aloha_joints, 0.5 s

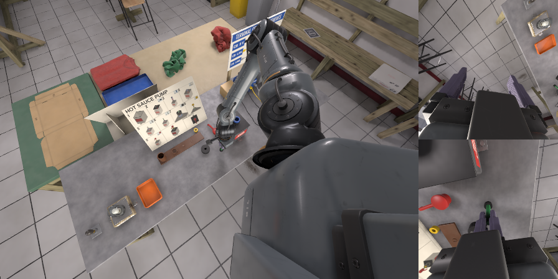R joints 55 84 -122 122 -28 -32 -117, 157 -399 898, 0 0 -100, -71 70 0, 11. L joints -29 130 30 117 -69 28 142, 423 358 1284, 0 0 -100, 0 -100 0, 94. Torso joints 768. Base. Head -79 66. Camera 171 -59 1718, 8 -40 -91, -98 -19 0
[-0.498, 2.264, 0.522, 2.037, -1.199, 0.485, 2.480, 1.00, 0.960, 1.469, -2.127, 2.121, -0.484, -0.560, -2.036, 0.11, 0.768, 0.000, 0.000, 0.000, -1.381, 1.147]

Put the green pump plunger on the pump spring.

[-0.498, 2.264, 0.522, 2.037, -1.199, 0.485, 2.480, 1.00, 1.026, 1.685, -2.026, 2.284, -0.679, -0.530, -2.040, 0.00, 0.768, 0.000, 0.000, 0.000, -1.381, 1.147]
